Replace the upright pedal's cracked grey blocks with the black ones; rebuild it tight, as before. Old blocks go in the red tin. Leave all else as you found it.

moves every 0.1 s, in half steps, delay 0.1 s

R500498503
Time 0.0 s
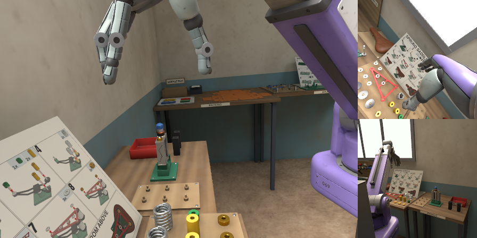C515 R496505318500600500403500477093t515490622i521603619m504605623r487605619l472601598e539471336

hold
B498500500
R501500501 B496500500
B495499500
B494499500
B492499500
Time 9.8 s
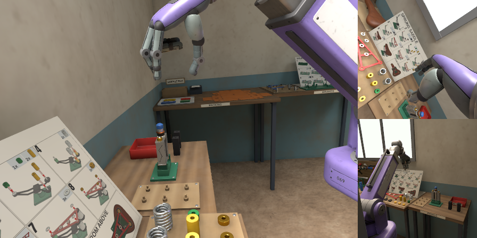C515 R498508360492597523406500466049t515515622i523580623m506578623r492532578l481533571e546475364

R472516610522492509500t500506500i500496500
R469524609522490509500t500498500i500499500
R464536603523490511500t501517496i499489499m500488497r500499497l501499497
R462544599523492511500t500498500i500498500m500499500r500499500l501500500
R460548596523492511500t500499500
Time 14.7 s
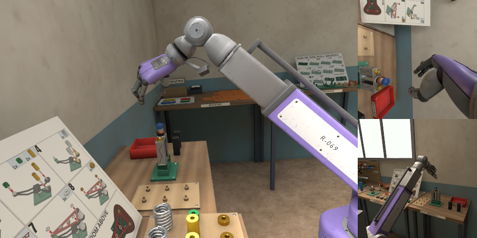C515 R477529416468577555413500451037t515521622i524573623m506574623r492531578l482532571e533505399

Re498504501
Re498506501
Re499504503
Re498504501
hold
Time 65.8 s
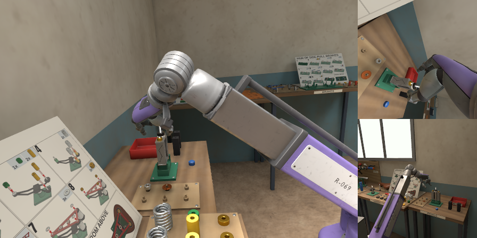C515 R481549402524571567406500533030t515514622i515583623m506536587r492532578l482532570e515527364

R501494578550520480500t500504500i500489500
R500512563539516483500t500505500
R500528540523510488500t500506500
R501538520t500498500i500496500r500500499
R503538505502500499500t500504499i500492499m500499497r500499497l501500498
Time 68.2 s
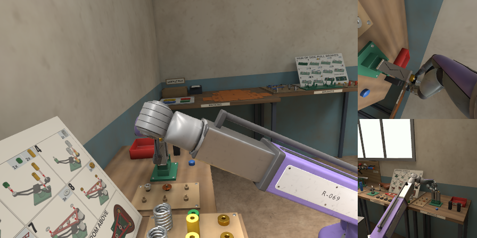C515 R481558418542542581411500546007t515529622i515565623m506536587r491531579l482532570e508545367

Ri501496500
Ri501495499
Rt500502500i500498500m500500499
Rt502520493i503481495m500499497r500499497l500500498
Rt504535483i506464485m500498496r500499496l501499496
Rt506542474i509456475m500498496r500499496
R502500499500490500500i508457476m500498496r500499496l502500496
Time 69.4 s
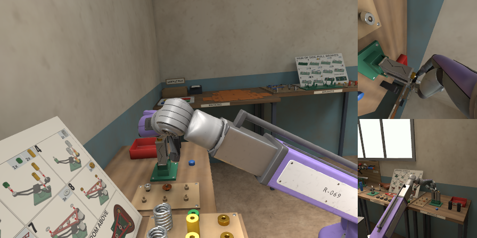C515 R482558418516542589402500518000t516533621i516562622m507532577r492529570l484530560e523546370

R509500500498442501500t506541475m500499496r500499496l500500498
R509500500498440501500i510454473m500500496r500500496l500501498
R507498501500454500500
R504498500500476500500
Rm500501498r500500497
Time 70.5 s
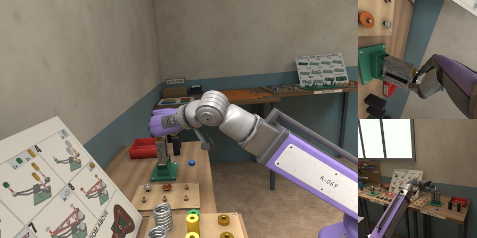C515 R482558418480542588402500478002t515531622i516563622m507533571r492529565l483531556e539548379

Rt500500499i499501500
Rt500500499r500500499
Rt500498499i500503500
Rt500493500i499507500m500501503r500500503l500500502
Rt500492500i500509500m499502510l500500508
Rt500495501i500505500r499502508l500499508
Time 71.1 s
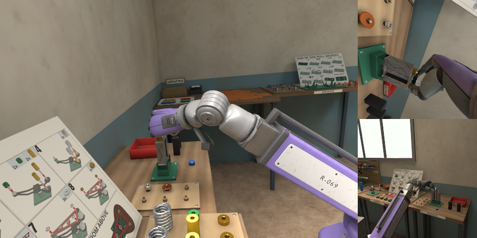C515 R482558417480542588402500478013t515524621i515571623m507534576r492528568l483531559e539548379

Rt500499501i500501500m500501504r499502507l499500505
Rm500501503r499501504
R500498500m500501503r500501503l500501502
R500486500r500501503l500501506
R501474502m500501503r500501503l500501506
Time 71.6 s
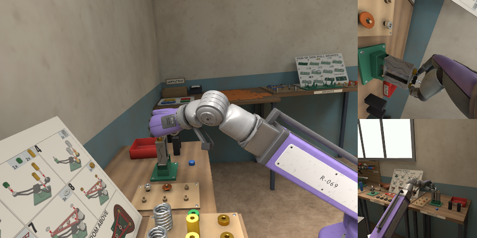C515 R482558417480542588402500478015t515523622i515572623m507535583r491530575l482531565e539547379

R501462502
R501458502m500501502
R500456500m500500502
R500462500
R500476500
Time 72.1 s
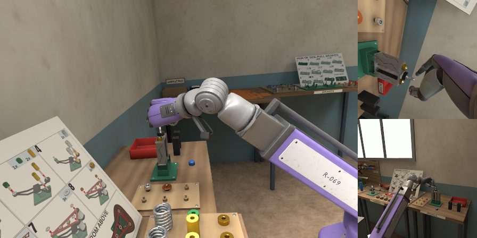C515 R482549418480542588402500478016t515523622i515572623m507536586r491531578l482532570e538539379

hold
hold
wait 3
Rt500496501i501506500m499503505
Rt500485502i503517500m498516522
Rt500475501i505525497m498537533
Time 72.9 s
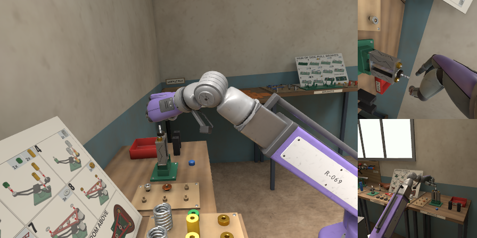C515 R482547417480542588402500478027t515518623i516579623m506541595r491531578l482532570e538538379

Rt500473499i506525496m500554528
Rt500481498i506516497m502551514
Rm502533502
Rm501515499
hold
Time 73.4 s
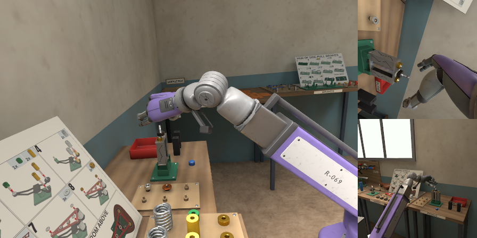C515 R482547417480542588402500478093t515491622i524603619m506603623r491531578l482532570e538538379

R501500502496500500500t500501500i500498501m500497500
R501502506476506496500t500505500i500495502m500493500
R499504512454512492500t500509500i500492502m500490500
R499504516441514489500t500510500i500491503m500490500
R499504516437514491500t500511500i500491502m500489500
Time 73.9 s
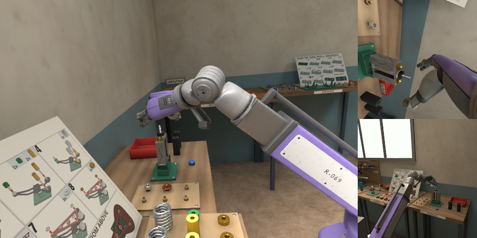C515 R482548418486560579401500483084t515497622i524597621m506596623r491531578l482532570e534530385

R500504518438516493500t500511500i500493502m500489500
R500506518437516494500t500510500i500492501m500489500
R501508520437516495500t500508500i500491500m500489500
R501508520438514497500t500506500i500490500m500489500
R501512520437514498500t500506500i500490500m500489500
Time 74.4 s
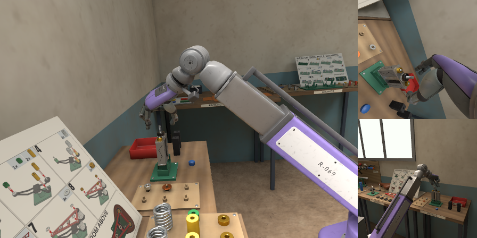C515 R482551421498592539400500496054t515512622i524583623m506579623r491531578l482532570e529520403

R502514517440514501500t500506500i500489500m500495500
R501522515453512501500t500507500i500495500m500496500
R503524510469508500500t500507500i500495500
R501516506485504501500t500507500i500497500
R501506502494502501500t500504498i500494499m500496499r500500499
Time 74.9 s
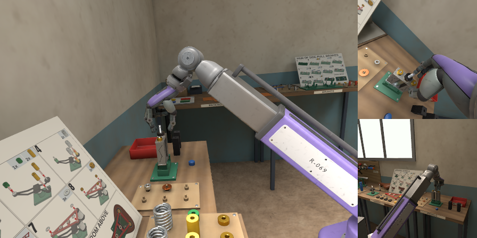C515 R483556423500600500400500505032t515523622i524570623m506570623r491531578l482532570e528522417

Rt502518494i499488498m500489497r500499496l501500497
Rt500502500i500499500m500499500r500500499l500500501
Rt499497502i500504501m500504501
R511500499r500500501
R528500497
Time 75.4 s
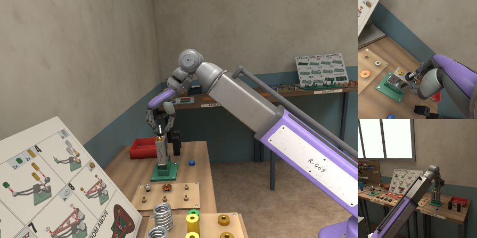C515 R483556423500600500400500506025t515528622i523568623m506567623r491531578l482532570e529522417

R530500476t500499500
R516500443
R495500436i501493499
R477500458i501487499
R476498505i500494499m501490498
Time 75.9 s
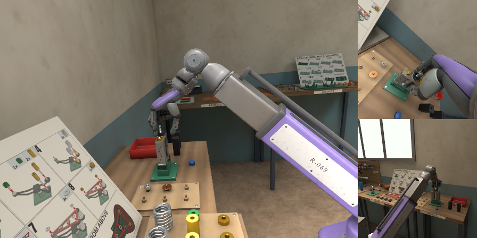C515 R485557415499600500400499506033t515526622i524571623m505577624r491531578l482532570e530523409

R486498552i500499500m501492498
R508498561i500501500m500498499
R529500535i500502500m500501500
R531500487
R517500445
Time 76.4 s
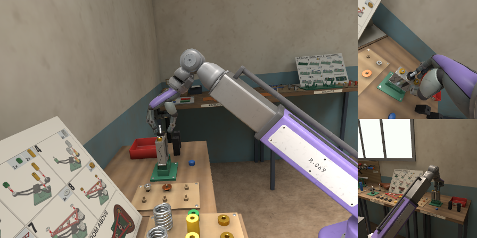C515 R485556423499600500400499506030t515526622i524573623m506569622r491531578l482532571e532523416

R495500436i500492500
R475498459i499487499
R475498504m501490499
R487498551i500499500m501492499
R510500560i500502501m500498500
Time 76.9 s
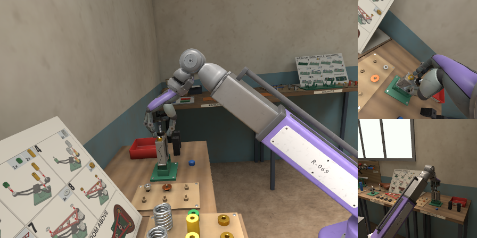C515 R483556416500600500400500506027t515526622i523566622m506569623r491531578l482532571e528522413

R529500535i500502500m500501500
R529498486i500501500
R517498445
R495500436i501493499
R477500458i500487499
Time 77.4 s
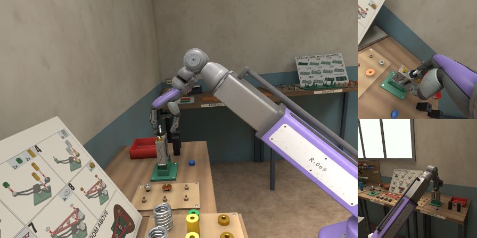C515 R486556418499600500400499506035t515526622i524577624m505575624r491531578l482532571e532523411

R476500505i500494499m501490498
R487498551i500499500m501492498
R510498560i500502500m500498499
R529498535m500501500
R531498487
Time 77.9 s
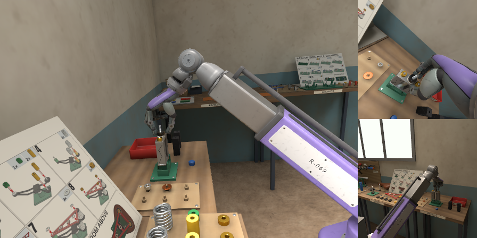C515 R484556423500600500400500506028t515526622i524569623m506568622r491531578l482532571e530522417

R516500443
R494500434i500493500
R476500456i500487500
R475498504m501490498
R486498552i500499500m501492499
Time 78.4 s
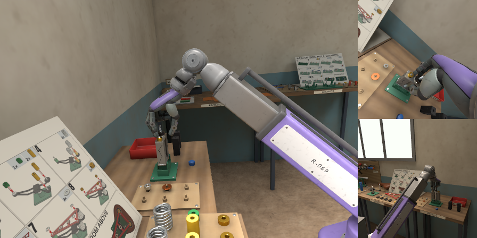C515 R483557414500600500400500506029t515526622i523568623m506572623r491531578l482532571e529522410

R510498560i500501500m500498500
R530500534i500502500m500501500
R530498485
R517498445
R494500434i501493499
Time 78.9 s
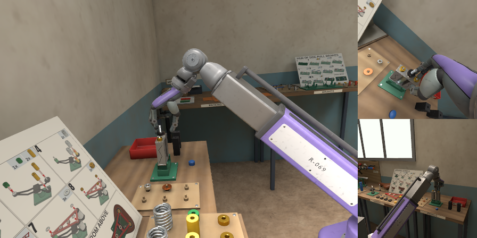C515 R486556421499600500400499506033t515526622i523579624m506570623r491531578l482532571e532522413

R475500459i500487499
R475500504m501490498
R488498553i500499500m501492498
R510498560i500502500m500498500
R529498535m500501500
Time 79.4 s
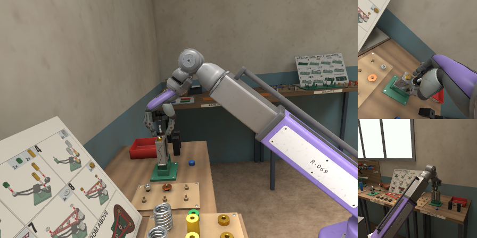C515 R483556421500600500400500506027t515526622i524568623m506568622r491531578l482532571e529522416

R529498486
R517500445m500501500
R494500434i501493500
R477498458i500487499
R475498504i500494499m501490498
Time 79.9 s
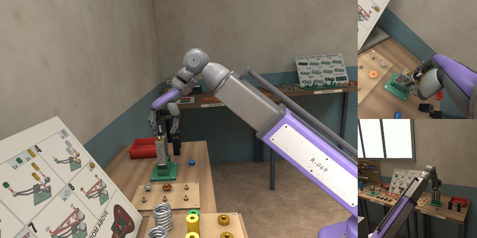C515 R485556415500600500400500506033t515526622i524571623m506577624r491531578l482532571e530523409

R486498552i500499500m501492499
R499498561i500502500m500498500
R503500537m500501500
Ri500501500
Rm500501500
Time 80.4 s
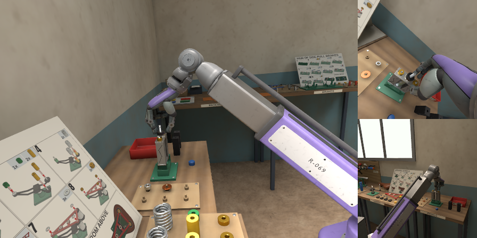C515 R483556423500600500400500506028t515526622i524569623m506568623r491531578l482532571e528522417

R500498500
R504498500
R520498499
R531500491
R524500459
R506500435
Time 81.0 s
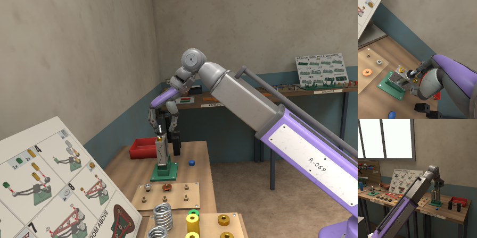C515 R486556423499600500400499506031t515526622i523575623m506569623r491531578l482532571e532522415

R485500443i501489499
R473498478i500489499
R479498530i500498500m501490498
R495498563
R519500551i500502500m500499500
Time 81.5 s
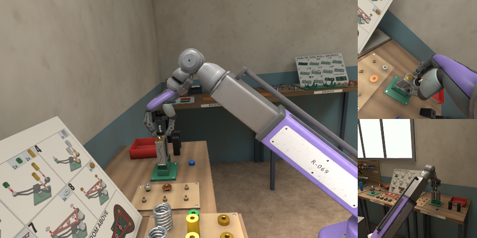C515 R482556418500600500400500506027t515526622i524567623m507568623r491531578l482532571e528522414

R529500514m500501500
R522498464
R506498435m500501500
R485498443i500491500
R476500478i499491499
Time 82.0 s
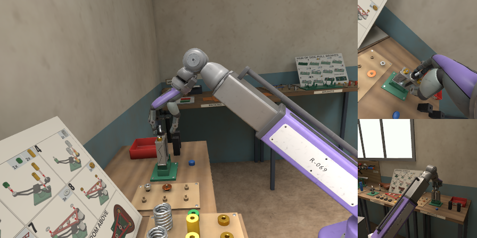C515 R485556416499600500400499506033t515526622i524572623m506576624r491531578l482532571e531522410

R482500531i499498500m500493499
R498498563m500498500
R519498551i500502500
R529498513
R522500463
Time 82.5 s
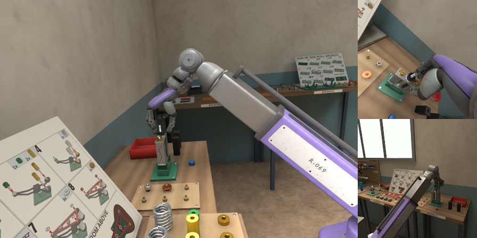C515 R484556423500600500400500506028t515526622i523569623m507569623r491531578l482532571e531522417

R506500435
R486500445i500491500
R477498480i500491500
R483498533i500498500m500493498
R498498563m500498499
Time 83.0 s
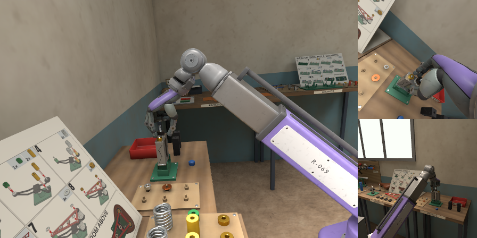C515 R483556415500600500400500506028t515526622i524568623m507570623r491531578l482532571e528522411

R519498551i500502500
R529498513i500501500m500501500
R522498463
R504500436
R486500445i500490499
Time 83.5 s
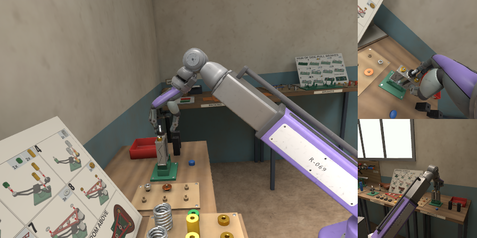C515 R486556419499600500400499506033t515526622i524578624m506569623r491531578l482532571e532522412

R474498470i499490499m501497500
R479498508i500497500m501492499
R490498529i500501500
R499500525m500499500
Rm500501500
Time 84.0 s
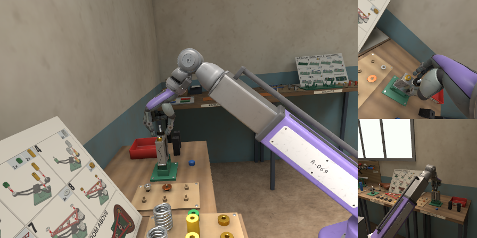C515 R482556418500600500400500506027t515526622i524568623m506568623r491531578l482532571e528522413

R501500502m500501500
hold
Rt500501500m500499500
Rt500504500i500497500m500496500
Rt500505500i500496500m500495500
Rt500505500i500496500m500495500
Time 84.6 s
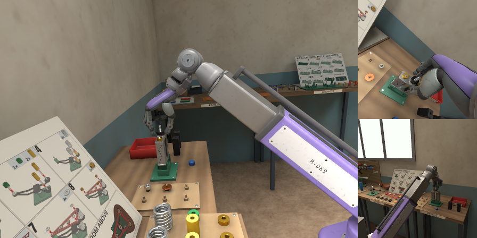C515 R482556419500600500400500506022t515529622i523567623m506566623r491531578l482532571e528522413

Rt500505500i500496500m500495500
Rt500499500i500496500m500495500
R500498500i500495500m500497500
Rt500502499i500499500m500498499
Rt501510497i500498499m500496498r500500498l501500499
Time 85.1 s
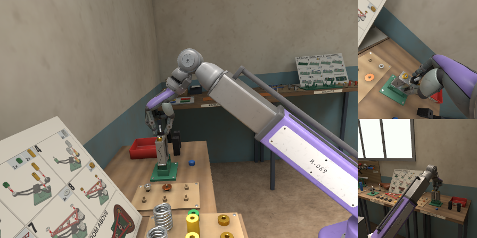C515 R482556419500600500400500506018t515529622i524562623m506562623r491531578l482532571e528522413

Rt501515496i499495499m500493497r500499496l502500497
Ri499494499l502499496
Ri499494499r500499496l502499496
R500496500t502513496m499492497r500499496l502499496
R500494500i499494499r500499496l501499496
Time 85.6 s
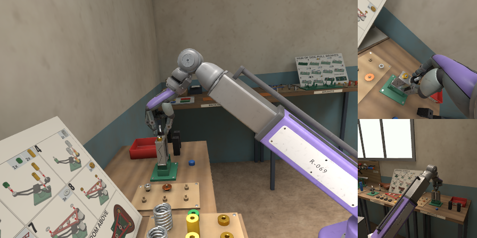C515 R482556419500600500400500506015t514531622i524562623m507561623r492530574l483530565e528522413

R502494499t502514495r500499496l501499496
R502492499t502515495i499494499r500499496l501500497
Rt503517494i499493498m500492496r500499496l501500498
R502492499t503517494i499492498m500492496r500499496l500501498
R500496500t502517494r500499496
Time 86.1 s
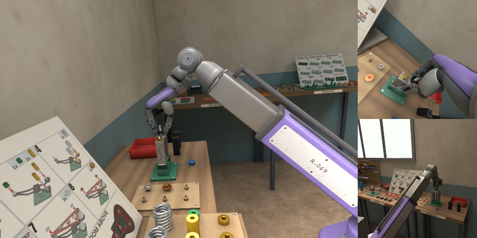C515 R482555419500600500400500506015t515532622i524562623m507560623r492528568l484530559e528521413

R500488500r500500496l500501499
R502476499m499492497l500501498
R502464499
R502458499r500500497
R500466500
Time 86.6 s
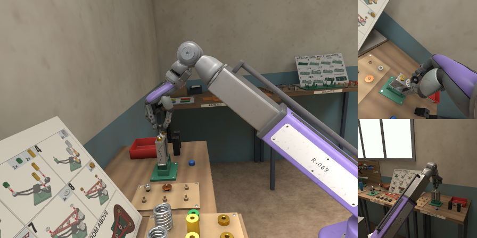C515 R482549419500600500400500506014t515532622i524562623m506560623r492528565l483531557e528516413

R500482500
hold
hold
R501498497
R496498478t501515494m500493497
R489500454
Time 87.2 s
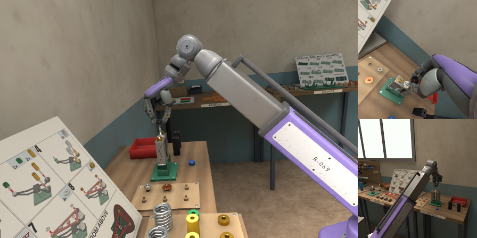C515 R481547416500600500400500506014t515532622i524562623m506560623r492528564l483531556e527514412

R482506428t501514495i498492498m500494497
R478516415t501513496i498493498m500494498
R476538411
R477558413
R479574421t501513496
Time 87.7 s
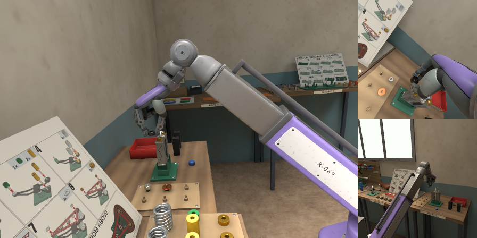C515 R477554398500600500400500506015t515532622i523562623m506561623r492528564l483531556e523520396

R480582427
R480584432m499495498
R481584436
R485578447
R489572461
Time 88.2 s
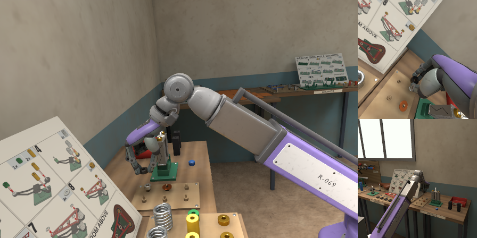C515 R472574382500600500400500506015t515532622i523562623m506561623r492528564l483531556e520538382

R495556480
R499542494
R501524502
R503508501t500512496
hold
